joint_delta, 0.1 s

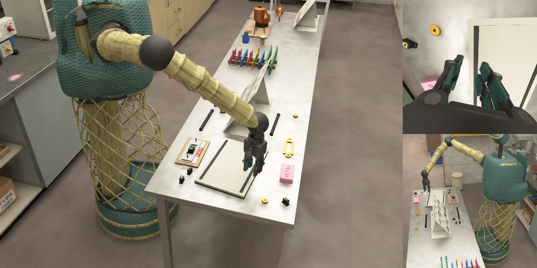R joints 120 47 22 93 115 47 -33, 745 -484 93, 0 0 -100, -83 56 0, 38. Torso joints 762. Base. Camera 734 -1677 1149, -14 79 -60, 99 17 -1

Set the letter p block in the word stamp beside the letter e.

R444478542389549529481500 B500500500
